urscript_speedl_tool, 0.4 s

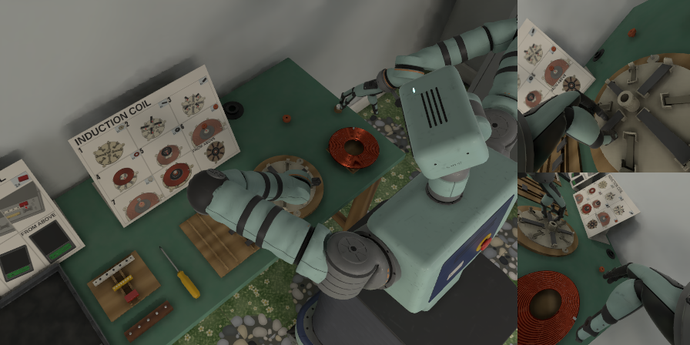R 296 1050 887, 0 100 0, -97 0 26, 81, tips 13 -10 103, 20 89 104, 5 90 105. L 43 1172 672, 0 100 0, 62 0 -79, 11, tips 13 -24 104, 13 -58 105, 6 -36 58. Base. Camera 1960, 0 84 53, 100 0 0

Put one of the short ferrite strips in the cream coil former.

speedl(in_tool([0.000, 0.000, 0.000, 0.00, 0.00, 0.00]), a=5) # right
rq_move(0) # right
set_thumb([0.000, 0.000, 0.000]) # right
set_index([0.000, 0.000, 0.000]) # right
set_middle([0.000, 0.000, 0.000]) # right
speedl(in_tool([0.000, 0.003, -0.030, 0.00, 0.00, 0.00]), a=5) # left
rq_move(214) # left
set_thumb([0.000, 0.005, 0.000]) # left
set_index([0.000, 0.000, 0.000]) # left
set_middle([0.000, 0.000, 0.005]) # left
set_base([0.000, 0.000, 0.000])
